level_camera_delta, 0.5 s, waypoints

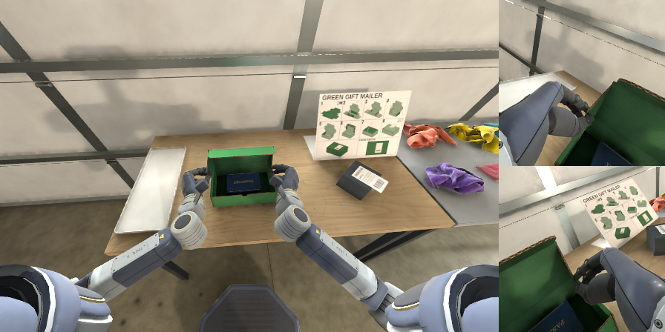R 84 485 399, -49 50 72, 76 -16 63, 0, tips 19 44 123, 24 58 127, 6 47 123, -10 43 56, -22 42 51. L -149 483 386, 40 48 78, 83 17 -53, 0, tips 25 -43 123, 26 -59 128, 6 -54 126, -10 -43 56, -22 -42 51. Base. Head 0 49. Camera 1402, 0 75 66, 100 0 0

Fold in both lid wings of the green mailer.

R500538493507495500500t496502499i499492498m500499500r500499503l501499503 L503539493504505502500t493487494i495518494m499509496r501501501l501501501 B500500500 E500500
